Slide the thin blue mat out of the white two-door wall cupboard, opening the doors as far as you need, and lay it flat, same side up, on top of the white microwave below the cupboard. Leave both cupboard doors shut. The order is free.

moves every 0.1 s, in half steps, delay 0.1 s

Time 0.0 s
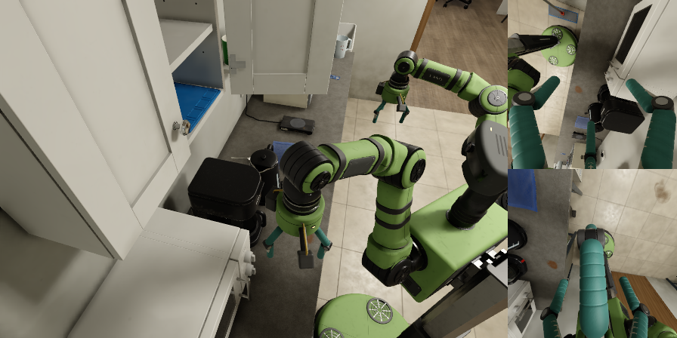C547 R622684488500600500588500547102e679641450 L515643330500600500412500453102e570617361

hold
E503510
E509536
E517569
E523597
E526608
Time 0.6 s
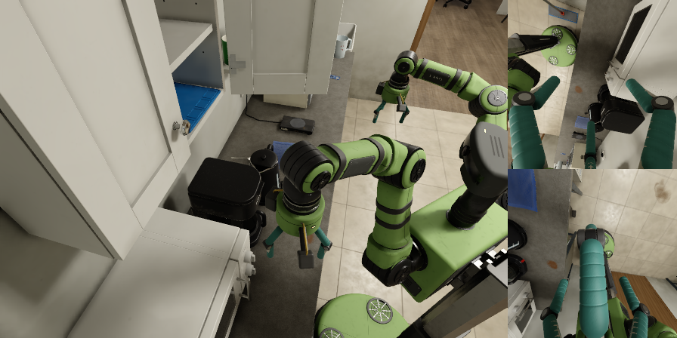C547 R622684488500600500588500547102e679641450 L515643330500600500412500453102e570617361

E524598
E517569
hold
hold
hold
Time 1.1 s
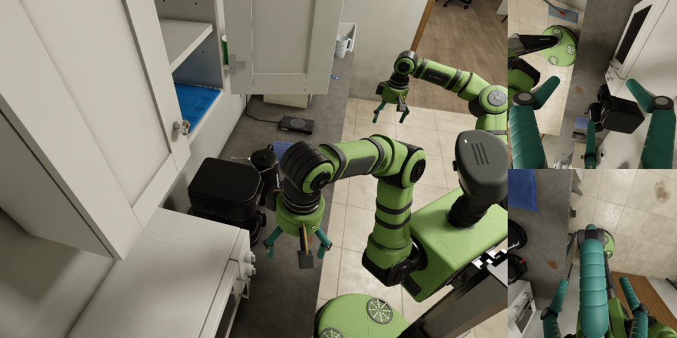C547 R622684488500600500588500547102e679641450 L515643330500600500412500453102e570617361

hold
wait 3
R500496500 L500496500
R500486500e500486500 L500486500e500486500
R500470500e500470500 L500470500e500470500
R500454500e500454500 L500454500e500454500
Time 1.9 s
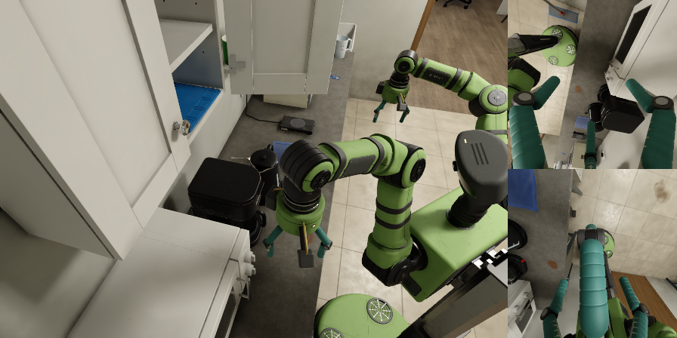C547 R622682488500600500588500547102e679640450 L515641330500600500412500453102e570615361

R500442500e498446499 L500442500e498446499
R500432500e496442499 L500434500e496444495
R500434500e498442499 L500436500e497444497
R500440500e499444498 L500440500e498444499
R500446500e500444500 L500444500e500446500
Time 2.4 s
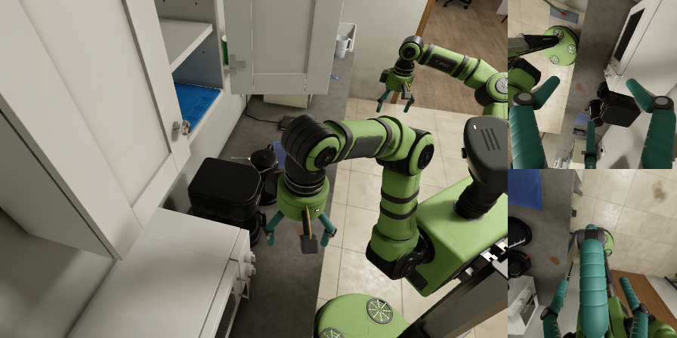C547 R622670488500600500588500547102e678631450 L515630330500600500412500453102e570606361

R500448500e500446500 L500448500e501446502
R500448500e500446500 L500448500e501446502
R500448500e500446500 L500448500e501446502
R500446500e500446500 L500444500e500446500
R500446500e500446500 L500446500e500446500
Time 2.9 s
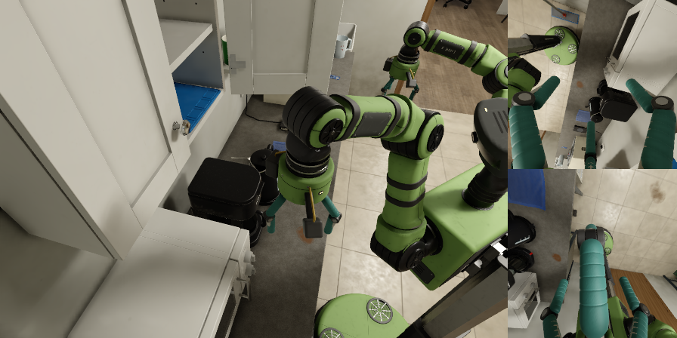C547 R622658488500600500588500547102e678617450 L515618330500600500412500453102e569593361

R500446500e500446500 L500446500e500446500
R500448500e500446500 L500448500e502446499
R500448500e500446500 L500448500e500446500
R500452500e502448501 L500452500e503446503
R500462500e505454503 L500462500e505450505
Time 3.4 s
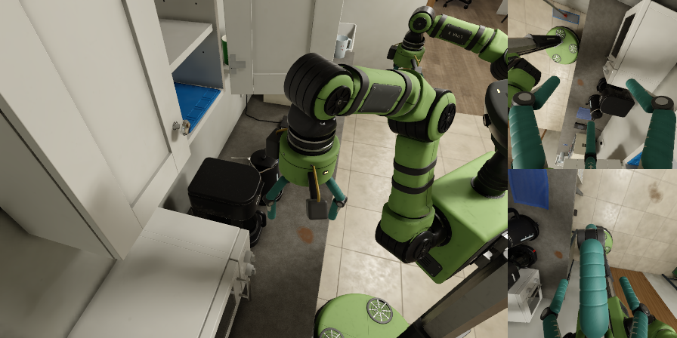C547 R622648488500600500588500547102e678608450 L515608330500600500412500453102e569584361

hold
R500492500
hold
hold
hold
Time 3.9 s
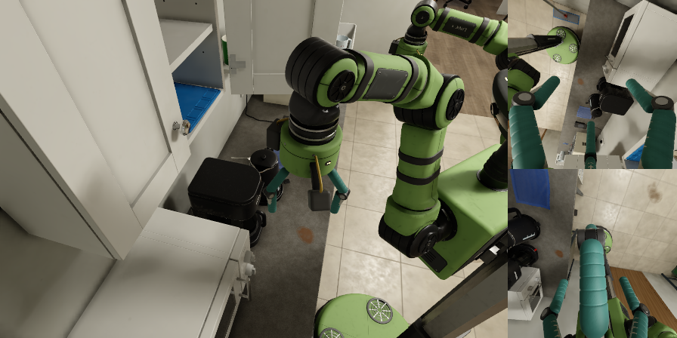C547 R622645488500600500588500547102e679603450 L515604330500600500412499453102e570578361

hold
hold
L490498494489512499460e485506519
L479498491477522498460e475512530
L468500490466532499460
L462500490464534498469
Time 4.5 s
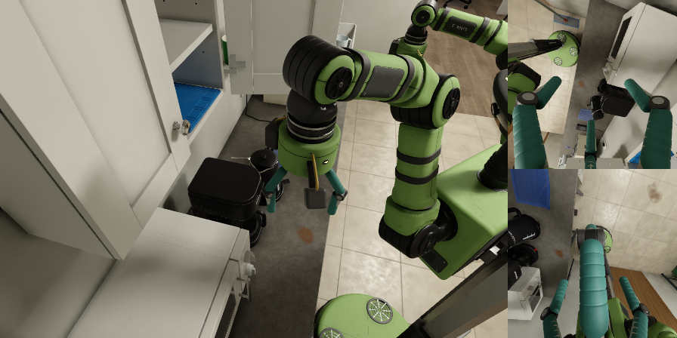C547 R622645488500600500588500547102e679602450 L514604329500600493409497459080e567579365

L462500490464536498500
L463498488464536498500
L465496485463536496500
L466496485463536496500
L465496487463536494500
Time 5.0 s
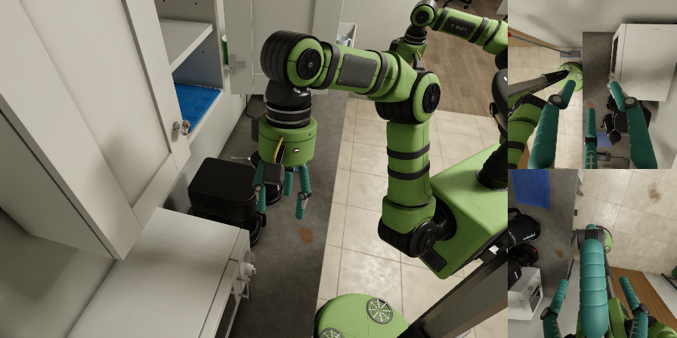C547 R622645488500600500588500547102e679602450 L506604327497595468402492485060e565582370

L466496489463536494500
L464494490463534494500e503510524
L464494490463534494500
L466492489462534492500
L468492488462534490500
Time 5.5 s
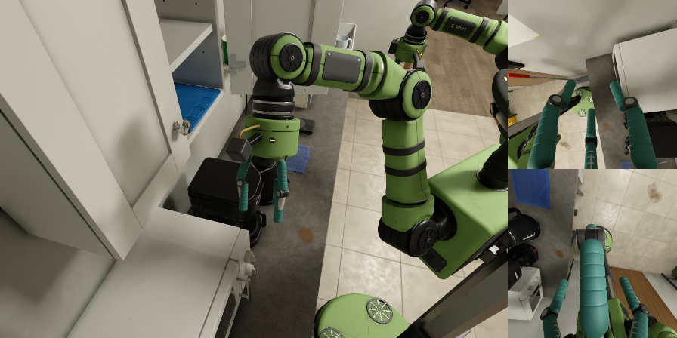C547 R622645488500600500588500547102e679602450 L499603324490584446401496511060e565584376

L468492488464534490500
L466492491463532488500
L466490491463532488500
L467490493461532486500e508512521
L467488493461532486500
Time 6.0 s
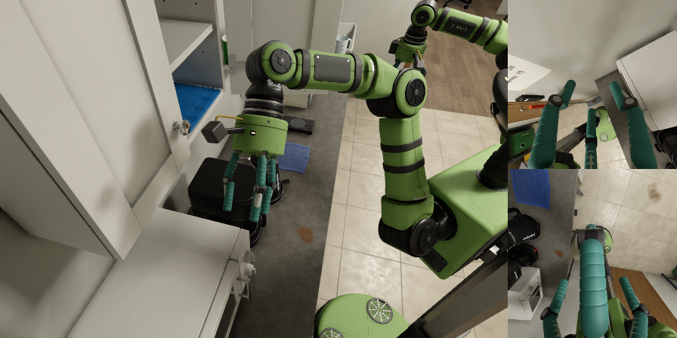C547 R622645488500600500588500547102e679602450 L492601322482568429406510533060e565587381

L469488492461530486500
L471488494462530484500
L469488494462530484500
L472488496462528482500
L472486496462528482500
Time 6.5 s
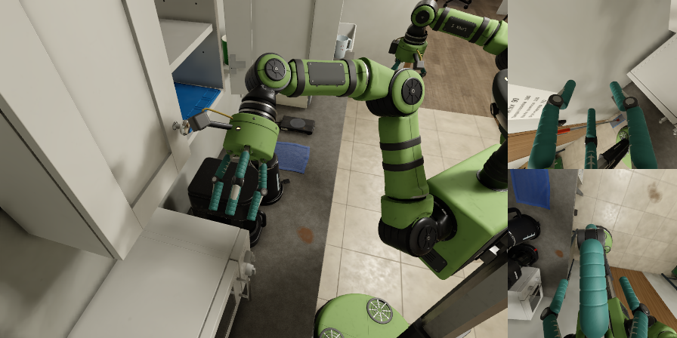C547 R622645488500600500588500547102e679603450 L486599321473551419416529546060e567589384

L472486498459526480500
L472486498459526480500
L473486499459524480500e505512517
L475486501461524480500
L476486503460522478500
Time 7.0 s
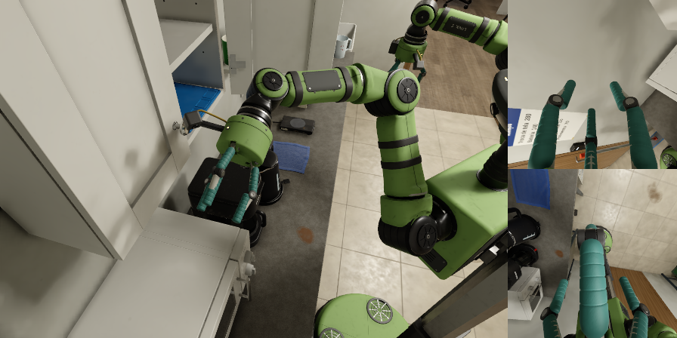C547 R622645488500600500588500547102e679602450 L480596320462530413432555548060e568593389

L476486503460522478500
L476484505459520479500
L478484504459520479500
L481486507458520477500
L484486509458518477500
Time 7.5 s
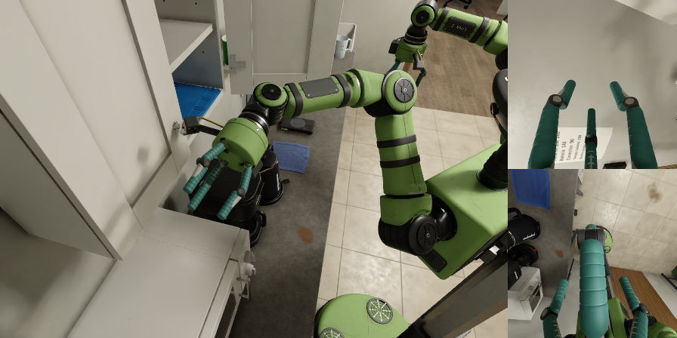C547 R622645488500600500588500547102e679602450 L475593321452511413449577538060e568596393

L484486511458516477500
L485486513457516475500
L487486514459514474500e504520520
L488486516459514474500e504522520
L490486517457512475500e502526522
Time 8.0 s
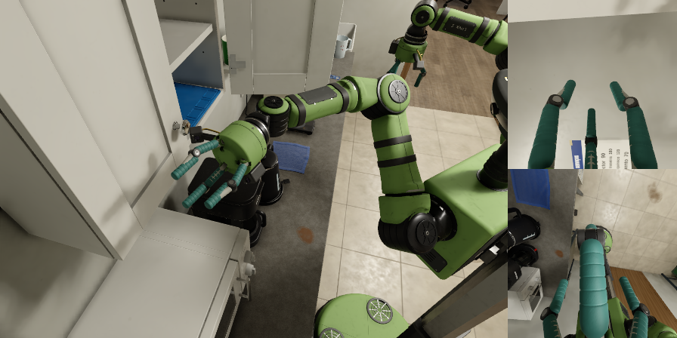C547 R622645488500600500588500547102e679602450 L472590323443495418468593517060e569601398

L491486519457512475500e497534526
L491486519457510475500e494538529
L491486521457510475500e490544532
L492488523456508475500e488550532
L494488524456508475500e485558534
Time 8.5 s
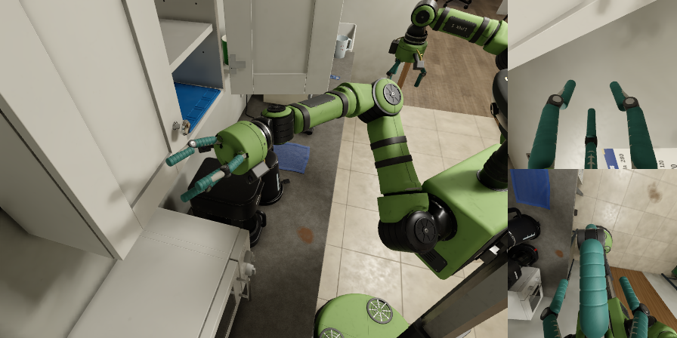C547 R622645488500600500588500547102e679602450 L470587327434483427486598490060e567609404

L499488527457506475500e485564534
L502490530457504473500
L506490536457502473500
L508492537459500474500
L506494527470500482500
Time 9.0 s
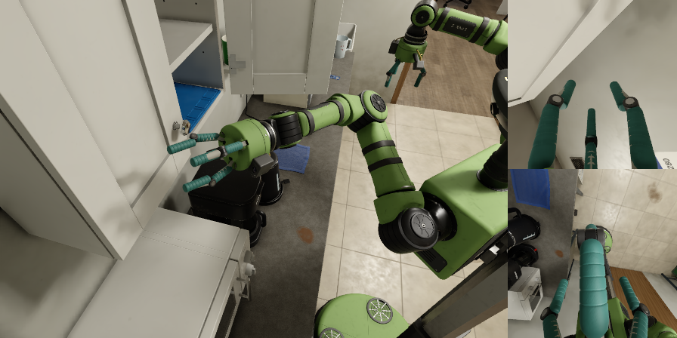C547 R622645488500600500588500547102e679602450 L470585333428475436503592460060e565622410

hold
hold
L500500500
L500500500
hold
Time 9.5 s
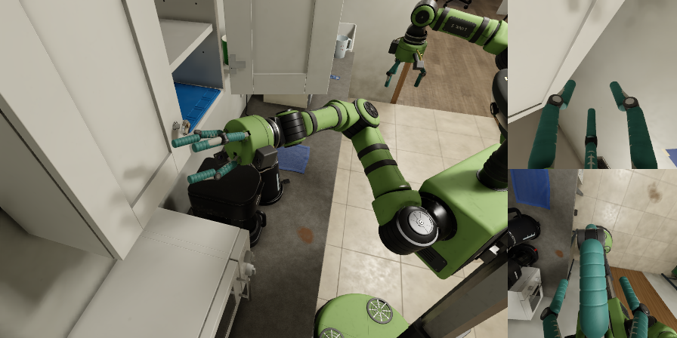C547 R622645488500600500588500547102e679602450 L471585336426473438509587451060e564627411

hold
L504498515487500491500
L506496529473498485500
L509496539460498478500e482576516
L508494543456496477500e466594512
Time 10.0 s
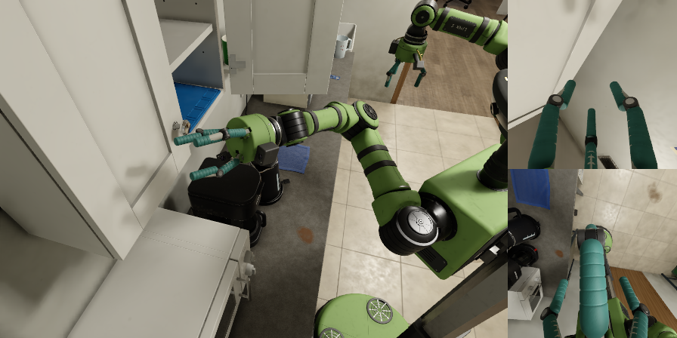C547 R622645488500600500588500547102e679602450 L472584339425471441515580442060e563632413

L508494543454496478500e456606506
L508496543454496478500e452608499
L508496543453496480500e454596490
L511496545453496480500e466580489
L511498547453496482500
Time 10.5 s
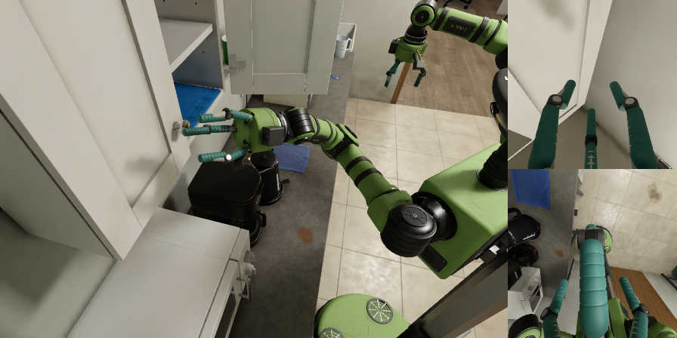C547 R622645488500600500588500547102e679602450 L473584348421465449527554420060e555652413

L514498548453494482500
L514500548451494483500
L513502546451494483500
L511504547451494483500
L511506547452494485500
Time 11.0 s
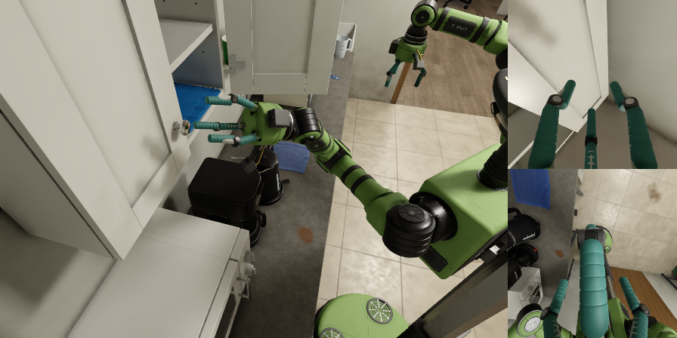C547 R622645488500600500588500547102e679602450 L476584358418460459535520409060e553662411

L511506547452494485500
L511508547452494485500
L511508547452494485500
L511510547452496487500
L509512547451496487500
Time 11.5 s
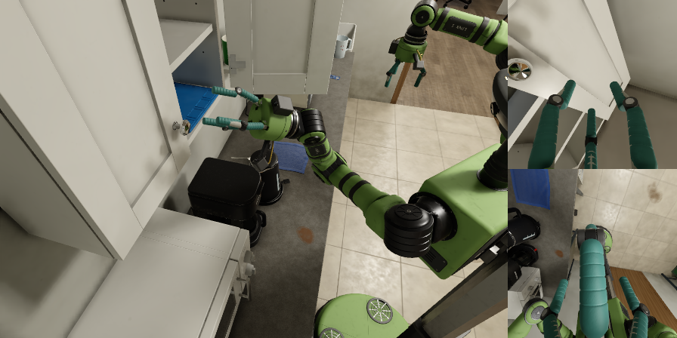C547 R622645488500600500588500547102e679602450 L479585367415457470540485409060e551671408

L508512550451496487500
L507514548451496489500
L505516548451496489500
L505518548449496490500
L504520549449496490500
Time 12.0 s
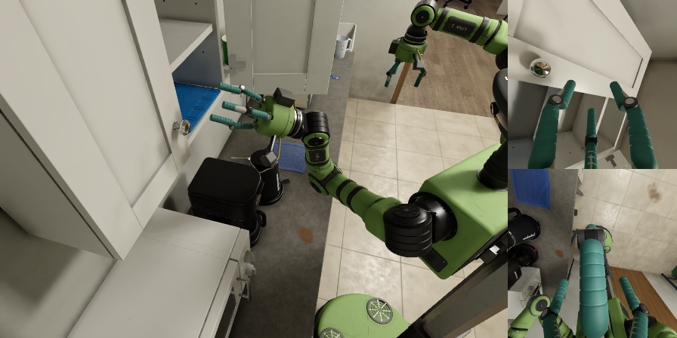C547 R622645488500600500588500547102e679602450 L480588377412456483539451422060e549679404

L503522547449496490500
L503522547450498491500
L501524546450498491500
L501526546450498491500
L499526546450498491500
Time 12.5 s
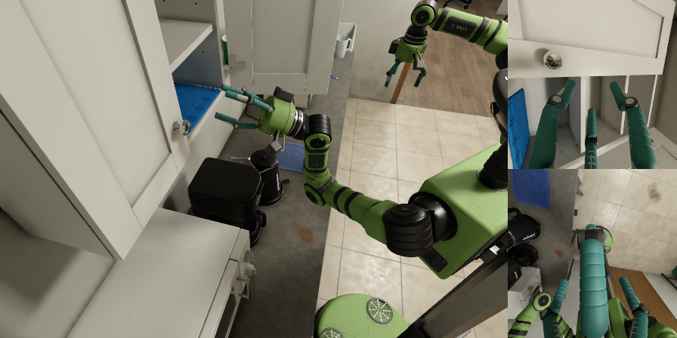C547 R622645488500600500588500547102e679602450 L481593387409458497537425445060e545685399

L499528546450498493500
L498528544450500493500
L498530544450500493500
L499530542448500494500
L498532544448502494500
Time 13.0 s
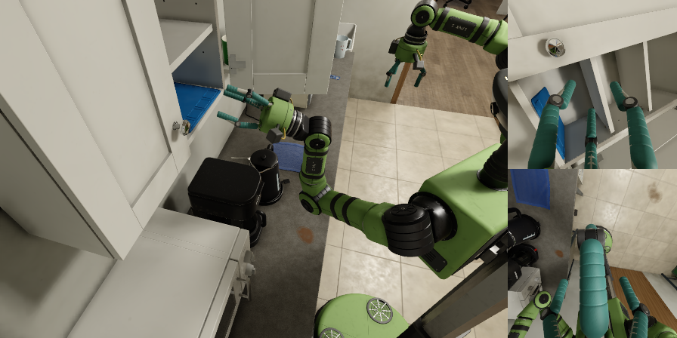C547 R622645488500600500588500547102e679602450 L480599396407464510533409476060e542689394

L497532542448502494500
L497532542448502494500
L497534542449502496500
L497534540449502496500e482504482
L495534541449504496500
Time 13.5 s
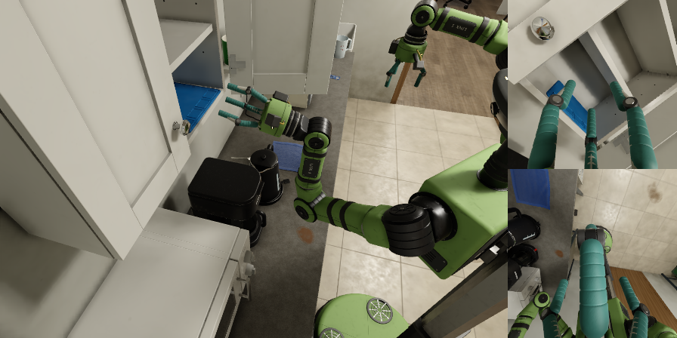C547 R622645488500600500588500547102e679602450 L480605404407472522530405507060e538690390

L494536539451504495500
L495536541449504496500
L496538538449504496500
L496538538449506498500
L496538538449506498500
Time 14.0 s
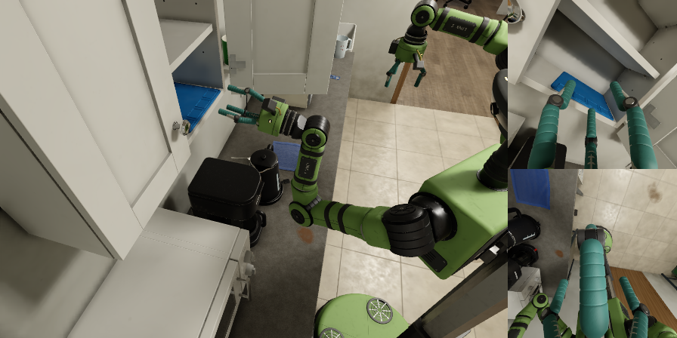C547 R622645488500600500588500547102e679602450 L479613412407485533528414542060e533691385

L494538537449506498500e488494493
L494538537449506498500e494492500
L496538537449508498500
L497536534451508497500
L496526524466504497500
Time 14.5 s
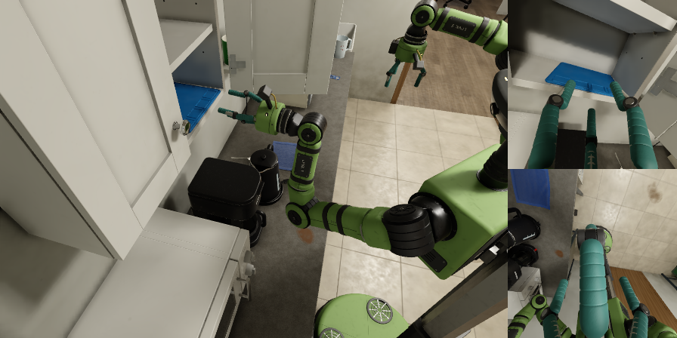C547 R622645488500600500588500547102e679602450 L478621420408500540530434569060e530689384

hold
hold
hold
hold
L476516509487498499500
L451532516475496499500
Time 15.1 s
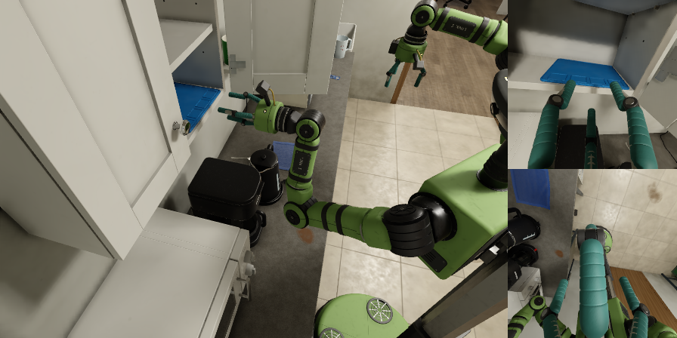C547 R622645488500600500588500547102e679602450 L478622422409504540530439573060e529688383

L428538525472496498500
L422534526479496498500
L420522527487496499500
L422512526494496500500
L422506526498496501500e491482505
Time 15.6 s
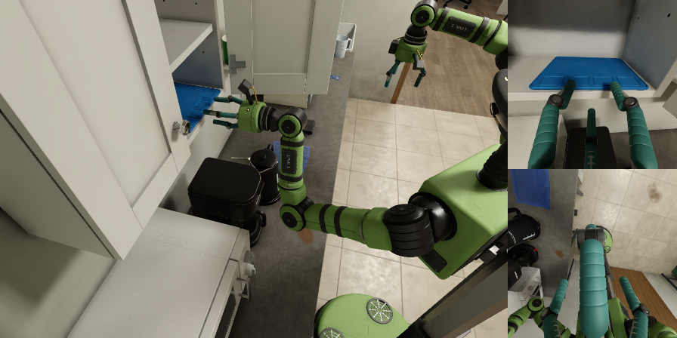C547 R622645488500600500588500547102e679602450 L463629427407511536527451583060e525686380

L426504525500496500500
L447504519
hold
hold
L498498501
